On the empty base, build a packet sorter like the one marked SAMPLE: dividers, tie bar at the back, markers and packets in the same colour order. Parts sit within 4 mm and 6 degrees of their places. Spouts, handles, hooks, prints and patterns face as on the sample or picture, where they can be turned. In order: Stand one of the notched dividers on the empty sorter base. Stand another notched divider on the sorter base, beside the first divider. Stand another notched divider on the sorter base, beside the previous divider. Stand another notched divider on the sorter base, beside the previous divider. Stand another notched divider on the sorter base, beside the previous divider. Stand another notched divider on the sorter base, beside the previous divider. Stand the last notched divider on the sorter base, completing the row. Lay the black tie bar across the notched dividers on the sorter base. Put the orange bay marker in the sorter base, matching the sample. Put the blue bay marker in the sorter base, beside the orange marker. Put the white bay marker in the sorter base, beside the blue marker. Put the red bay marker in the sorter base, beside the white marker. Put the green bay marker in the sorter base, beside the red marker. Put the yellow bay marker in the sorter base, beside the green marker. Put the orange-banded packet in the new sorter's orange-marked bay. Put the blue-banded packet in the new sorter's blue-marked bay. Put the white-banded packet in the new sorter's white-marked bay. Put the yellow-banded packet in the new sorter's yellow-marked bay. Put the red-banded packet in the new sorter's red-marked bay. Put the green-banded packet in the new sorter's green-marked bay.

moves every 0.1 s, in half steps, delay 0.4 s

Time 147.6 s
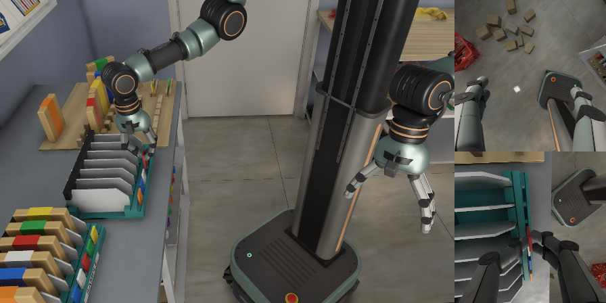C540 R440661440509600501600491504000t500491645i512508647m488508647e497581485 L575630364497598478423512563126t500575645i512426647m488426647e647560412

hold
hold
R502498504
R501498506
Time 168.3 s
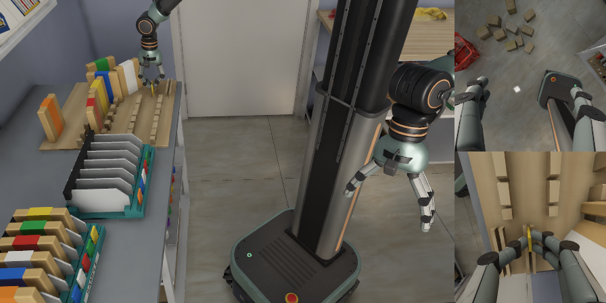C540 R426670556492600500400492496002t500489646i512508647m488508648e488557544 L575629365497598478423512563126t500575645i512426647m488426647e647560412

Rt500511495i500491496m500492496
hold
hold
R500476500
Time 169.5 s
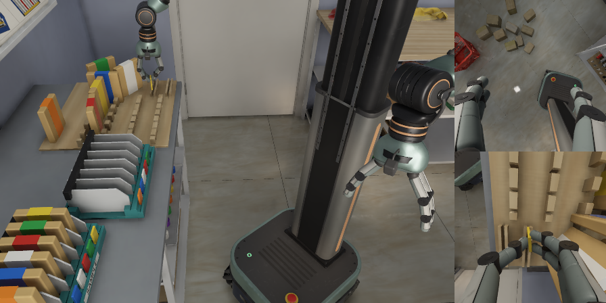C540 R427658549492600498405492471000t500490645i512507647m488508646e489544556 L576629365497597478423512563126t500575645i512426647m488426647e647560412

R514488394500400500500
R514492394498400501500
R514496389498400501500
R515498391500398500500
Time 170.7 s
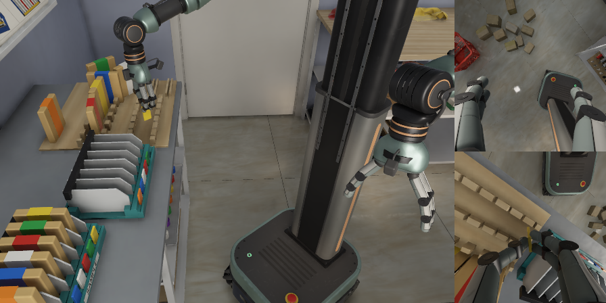C540 R435652483507600494575491435000t500490645i512507647m488508646e495573526 L575629364498598478423512563126t500575645i512426647m488426647e647560412

R507530463501464502500
R503520488498484501500
hold
hold
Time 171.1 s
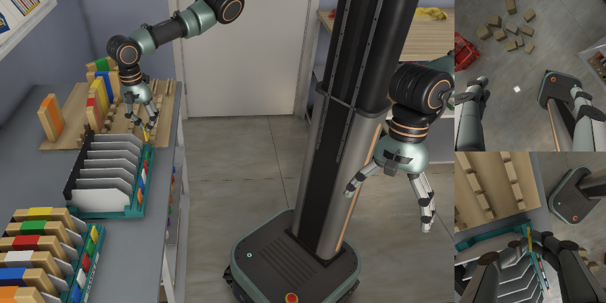C540 R438658461509600500600491497000t500490645i512507647m488508646e497581504 L576630364497598478423512563126t500575645i512426647m488426647e647560412

hold
hold
hold
R501500502
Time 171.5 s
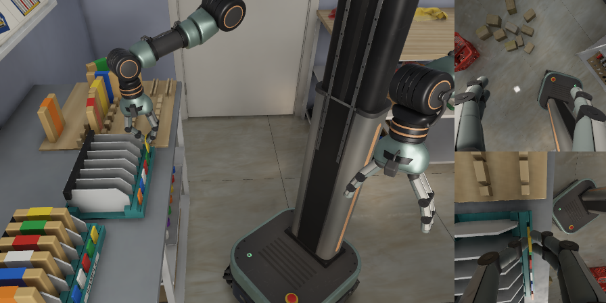C540 R438660459509600500599491505000t500490645i512507647m488508646e497581502 L575630364497598478423512563126t500575645i512426647m488426647e647560412

hold
hold
hold
R501510502504502500500
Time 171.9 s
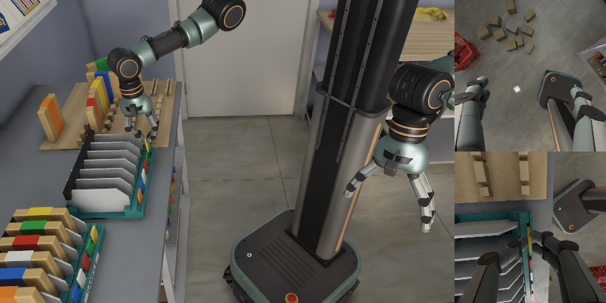C540 R438660459509600500600491504000t500490645i512507647m488508646e497581502 L576630364497598478423512563126t500575645i512426647m488426647e647560412

R501520502507504501500
R503526501
R503526501
R503528501
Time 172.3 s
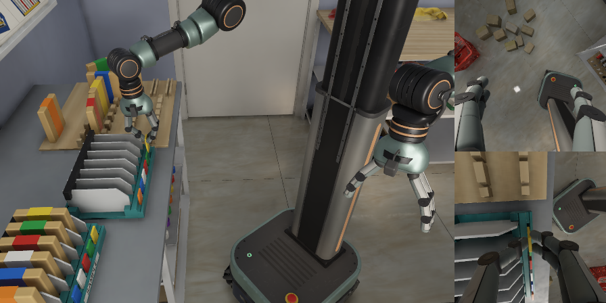C540 R438661460509600500600491504000t500490645i512507647m488508646e497581501 L576630364497598478423512563126t500575645i512426647m488426647e647560412

R503526501
R503516501
hold
hold
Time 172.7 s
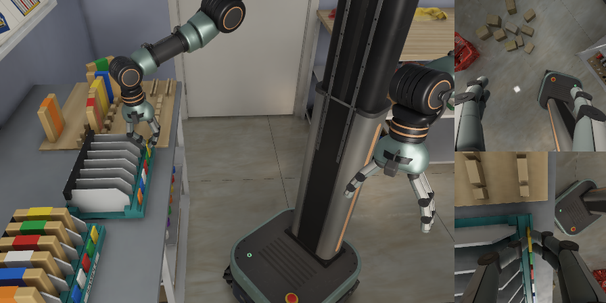C540 R438667460509600503600491502000t500490645i512507647m488508646e496581498 L576630364497598478423512563126t500575645i512426647m488426647e647560412

R501498502
Rt500508496i500493497m500495498
Rt500503499i500498499m500498499
Rt500499500i500501500m500501500
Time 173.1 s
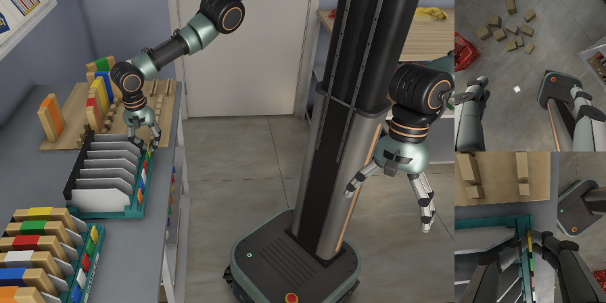C540 R439669460509600503600491502000t500490645i512507647m488508646e496581497 L575630364497598478423512563126t500575645i512426647m488426647e647560412

Rt500498500i500502500m500502500
Rt500497500i500503500m500503500
Rt500496500i500504500m500504500
Rt500496500i500505500m500505500
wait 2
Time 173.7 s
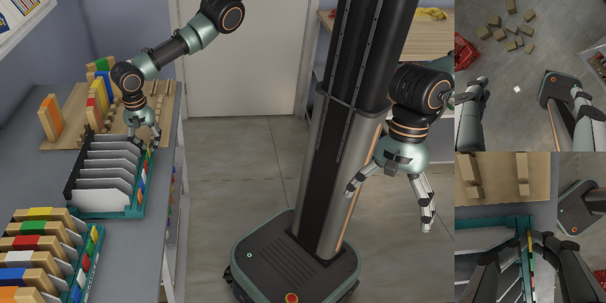C540 R439669460509600502600491502004t500488645i512509647m488510647e496581498 L575630364497598478423512563126t500575645i512426647m488426647e647560412

hold
hold
hold
R500478500
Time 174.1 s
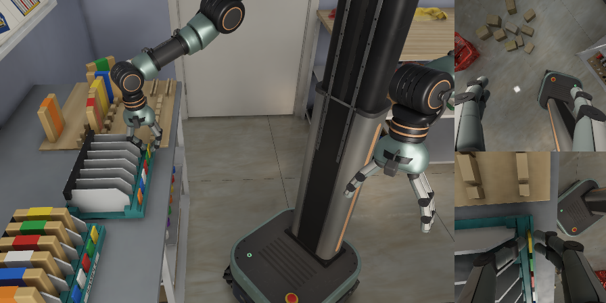C540 R439669460509600503600491502014t500484645i512514647m488515647e496581498 L576630364497598478423512563126t500575645i512426647m488426647e647560412

R500454500
R496432502
R492422506
R478428510
R467446514
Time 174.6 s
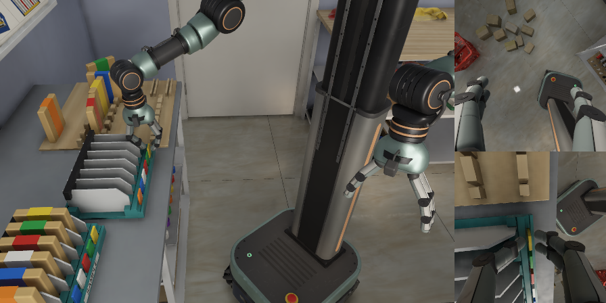C540 R438665460508600502600492502014t500484645i512515647m488515647e497581499 L575630364498598478423512563126t500575645i512426647m488426647e647560412

R444460518
R426472522
R414478528
R404476532
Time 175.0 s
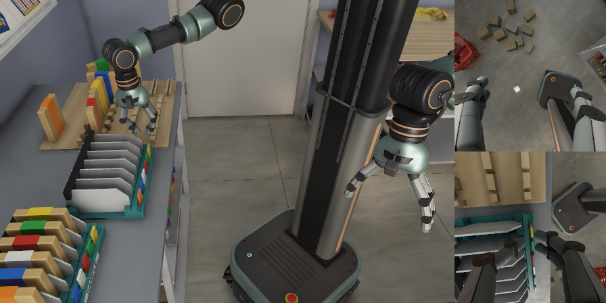C540 R434651462508600502600492502014t500484645i512515647m488515647e494580504 L576630364497598478423512563126t500575645i512426647m488426647e647560412

R403474533
R402472531
R408474530
R414474528
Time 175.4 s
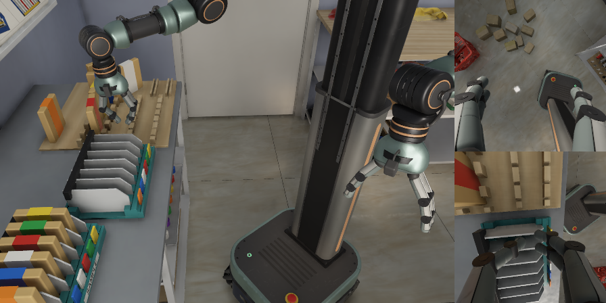C540 R415646468509600502600491502014t500484645i512515647m488515647e481574503 L575630364497598478423512563126t500575645i512426647m488426647e647560412

R431480524
R452484516
R478492510
hold
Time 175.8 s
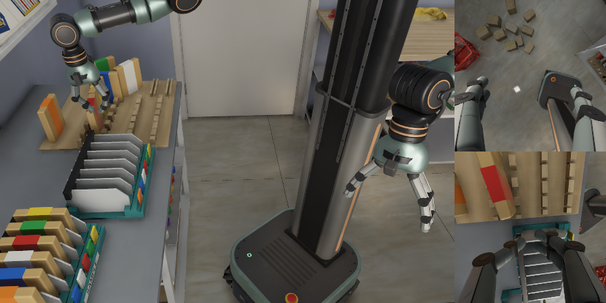C540 R398641473509600502600491502014t500484645i512515647m488515647e465565498 L575630364497598478423512563126t500575645i512426647m488426647e647560412

hold
hold
B501499500
B508495495
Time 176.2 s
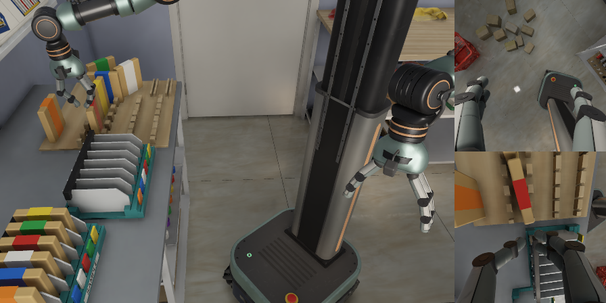C540 R391640475509600502600491502014t500484645i512515647m488515647e460560495 L575630364498598478423512563126t500575645i512426647m488426647e647560412

B521487488
B534478481
R488508499 B539475479
B535478482
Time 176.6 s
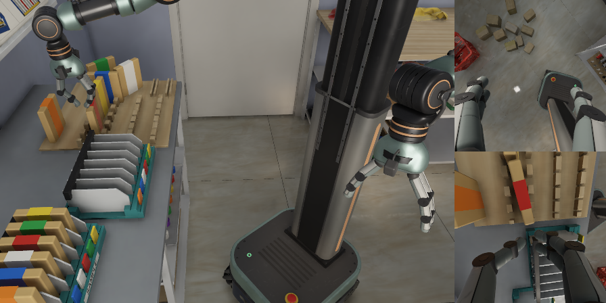C540 R391639476508600502600492502014t500484645i512515647m488515647e459560495 L575630364497598478424512563126t500575645i512426647m488426647e646560412

B523485488
hold
hold
hold
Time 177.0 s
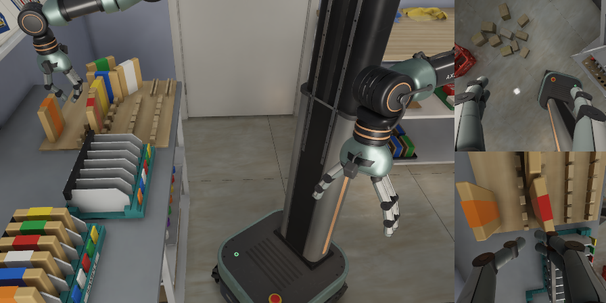C540 R371641484509600502599491496014t500484645i512515647m488515647e444560499 L548630362497598478428513568126t500575645i512426647m488426647e627560406

hold
hold
hold
hold
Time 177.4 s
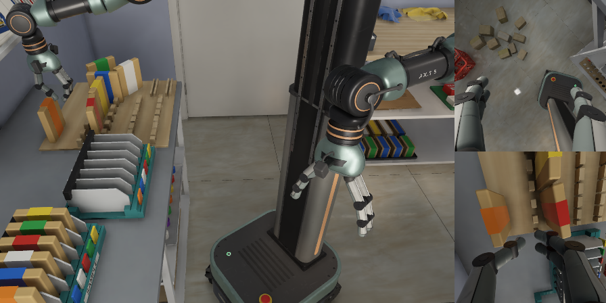C540 R373639486508600502600492496014t500484645i512515647m488515647e443561501 L550629363496597478428512568126t500575645i512426647m488426647e625558405

hold
hold
hold
R506472499498520501500t500497500i500504500m500503500
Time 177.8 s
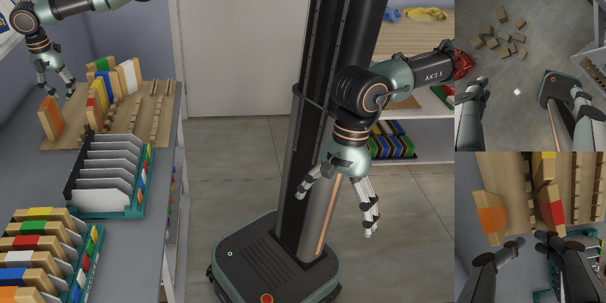C540 R372640485509600502600491496014t500484645i512515647m488515647e442560500 L548630362496598478428512568126t500575645i512426647m488426647e624560406

R501456497497544499500t500488500i500512500m500512500
R501452502498570496500t500481500i500520500m500519500
R504460503502588495500t500475500i500525500m500525500
R504466505504600494500t500474500i500527500m500527500
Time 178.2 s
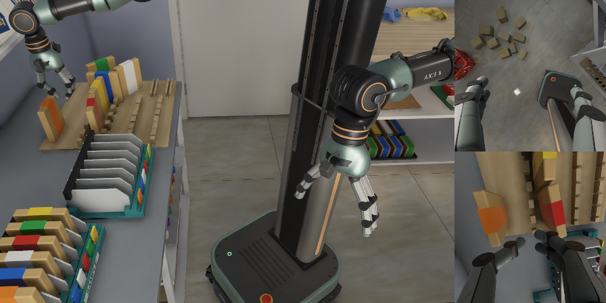C540 R373638485509600501599492491015t500483645i512515647m488515647e443560501 L550630363496598478428512568126t500575645i512426647m488426647e624560406

R508476503504600494500t500474500i500528500m500528500
R509482505503604492500t500472499i500525499m500528499
R507484506502604490500t500479500i500519499m500522499
R504488505502602490500i500514499
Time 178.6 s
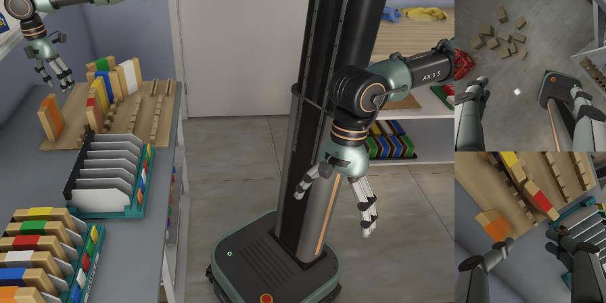C540 R373630485510599496578490439066t500458646i512541648m488540647e443560506 L549630363496598478428512568126t500575645i512426647m488426647e624560406

R503490505499604489500t500494500
R503490505498604487500
R501488506497602488500
R499488507495600489500
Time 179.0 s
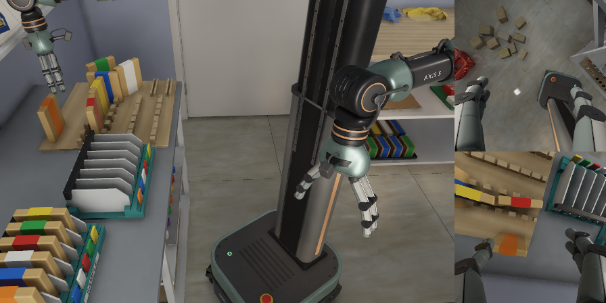C540 R374627486511599490517488402123t500429646i512568647m488570647e444559510 L549630363496598478428512568126t500575645i512426647m488426647e624560406

R497492508492602488500
R491492509490600487500
R488492508487598486500
R486494509483598488500
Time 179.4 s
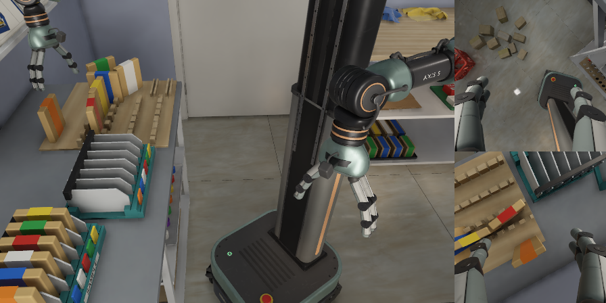C540 R373625487508597479439488422126t500427646i512572647m488571646e446559516 L549630363496598478428512568126t500575645i512426647m488426647e624560406

R483496510480598490500
R479498512477596493500
R477500513473596495500
R475506512471596500500
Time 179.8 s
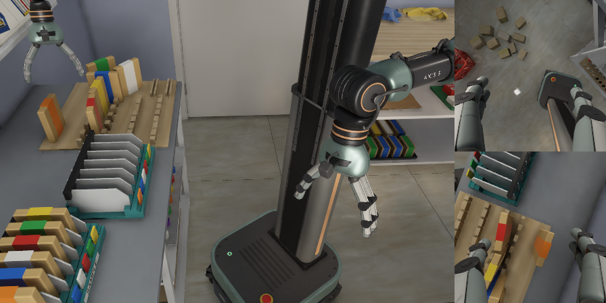C540 R370624488499595468404490473126t500427646i512572647m488571646e448558524 L549630363496598478428512568126t500575645i512426647m488426647e624560406

R476514509472594507500
R475526508475592512500
R477538507476588516500
R478552506480578518500
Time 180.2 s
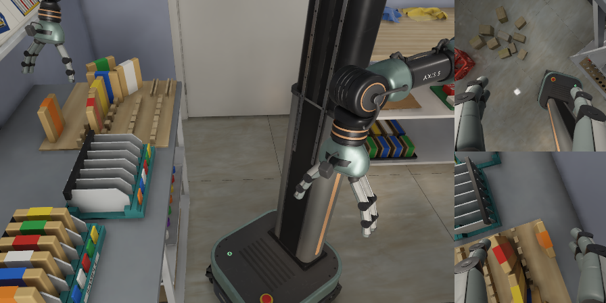C540 R365624491477589460409495542126t500427646i512572647m488571646e454557533 L549629363496598478428512568126t500575645i512426647m488426647e624560406

R480564505485570520500
R484566503491562518500
R489558501495556513500
R495544498498550510500
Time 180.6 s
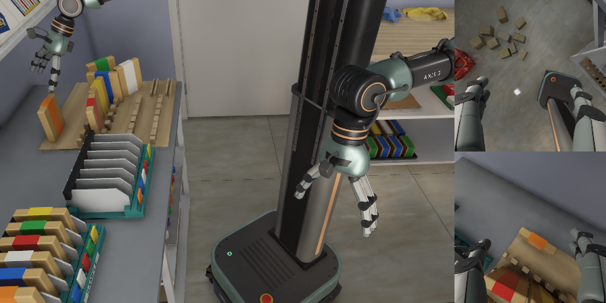C540 R359632493446579470450499586126t500427646i512572647m488571646e463563534 L549629363496598478428512568126t500575645i512426647m488426647e624560406

R498526496499534507500
hold
hold
hold
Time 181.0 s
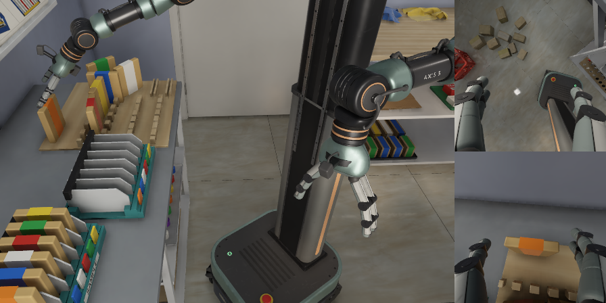C540 R356644494431571491488500599126t500427646i512572647m488571646e466572521 L549629363496598478428512568126t500575645i512426647m488426647e624560406

R499508503
R496518502500502500500
R498526501
R502528499
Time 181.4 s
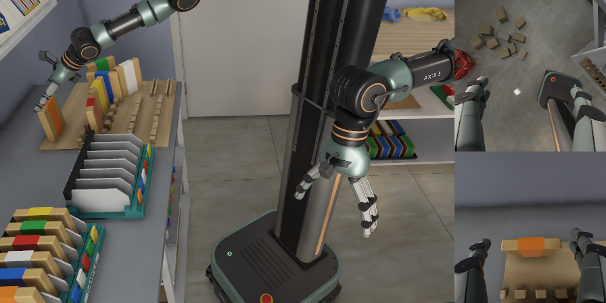C540 R355645494429570495494500600126t500427646i512572647m488571646e467573519 L549630363496598478428512568126t500575645i512426647m488426647e624560406

R502528499502500499500
R503524501
R502512499
R503504501
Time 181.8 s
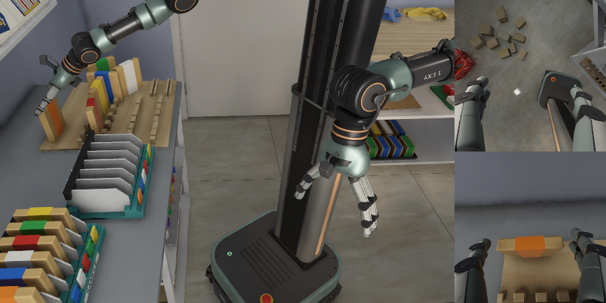C540 R355650494429570496495500600126t500427646i512572647m488571646e465573515 L549630363496598478428512568126t500575645i512426647m488426647e624560406

hold
Rt500504500i500496500m500495500
Ri500495500m500494500
Rt500504500i500495500m500495500
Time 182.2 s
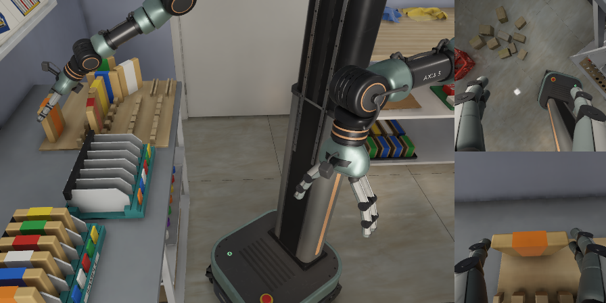C540 R355654494429571497495500600126t500427646i512572647m488571646e463573512 L549630363496598478428512568126t500575645i512426647m488426647e624560406

Rt500503500i500496500m500495500
Rt500503500i500496500m500495500
Rt500503500i500496500m500495500
Ri500496500m500499500
Rt500498500i500496500
Rt500502500i500499500m500497500
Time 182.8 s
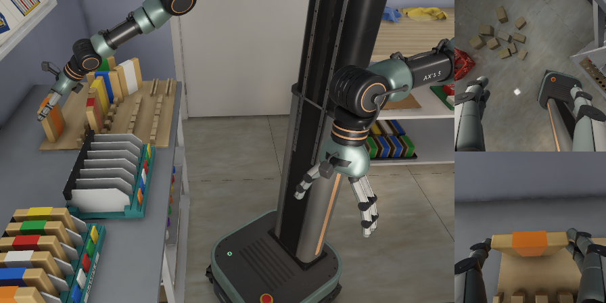C540 R355654494430571497495500600112t500433646i512563647m488562646e463573512 L549630363496598478428512568126t500575645i512426647m488426647e624560406

Rt500507502i500497501m500493501
Rt500513502i500494501m500491501
Rt500513503i500492502m500490502
Rt500513502i500490502m500488502
Ri500490501
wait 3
R503476501
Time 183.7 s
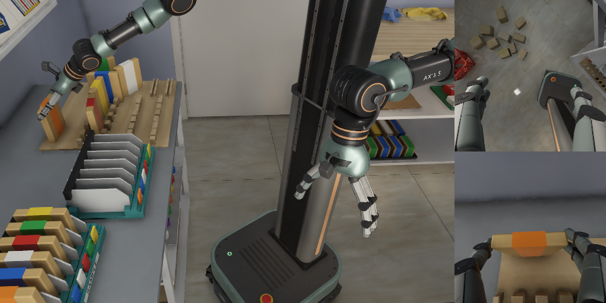C540 R355654494429571497495500600108t500436646i512561647m488561647e463573512 L549630363496598478428512568126t500575645i512426647m488426647e624560406

R502452499
R507436492500496500500
R518434483500490500500
R533432462498478501500
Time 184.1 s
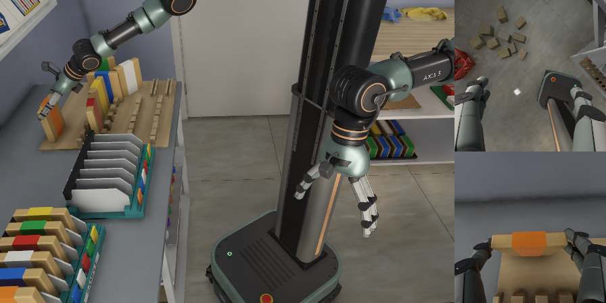C540 R355653494430571497495499600108t500436646i512561647m488560647e464573513 L549630363496598478428512568126t500575645i512426647m488426647e624560406

R546436443498466501500
R557444429500458500500
R561452423500456500500
R563462419500454500500
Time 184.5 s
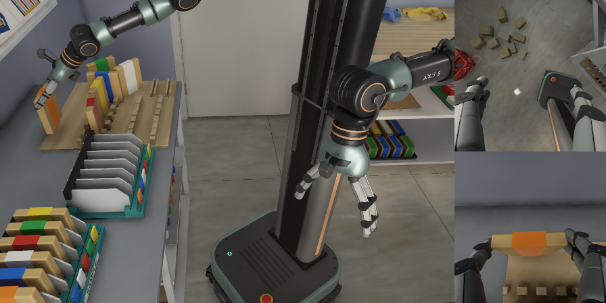C540 R358640490430571491487500599108t500436646i512561647m488560647e469572523 L549630363496598478428512568126t500575645i512426647m488426647e624560406

R564470416500452500500
R564478415500450500500
R565486414498450501500
R565492414498450501500
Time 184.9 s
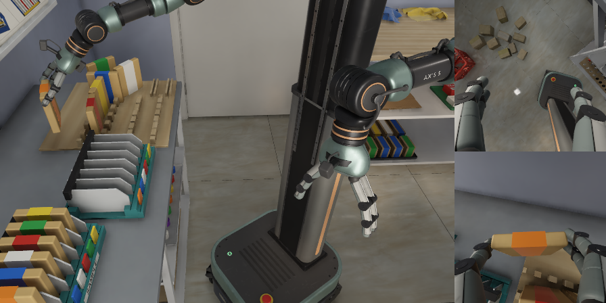C540 R370630474436571471458500591108t500436646i512561647m488560647e475571530 L549630363496598478428512568126t500575645i512426647m488426647e624560406

R565494414500450500500
R565494412500450500500
R564498415500452500500
R564498415500450500500
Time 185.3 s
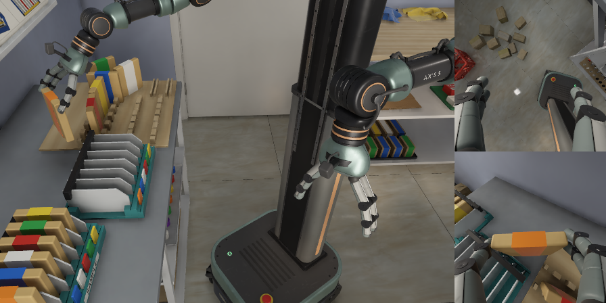C540 R383627456449571451430499571108t500436646i512561647m488560647e479574528 L549630363496598478428512568126t500575645i512426647m488426647e624560406

R564496415500452500500
R565496414500450500500
R564496415500452500500
R559496419500454500500
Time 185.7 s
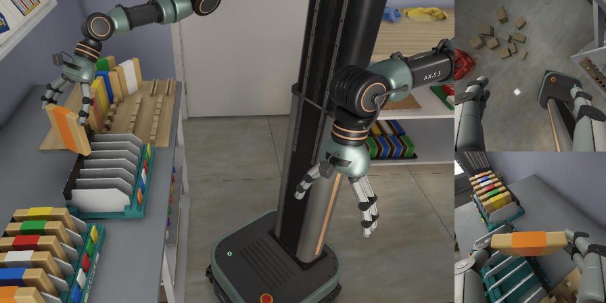C540 R399627435472571435408499539108t500436646i512561647m488560647e481578519 L549630363496598478428512568126t500575645i512426647m488426647e624560406

R551502430499460498500
R537512452499472498500
R519520475500484500500
R509516491
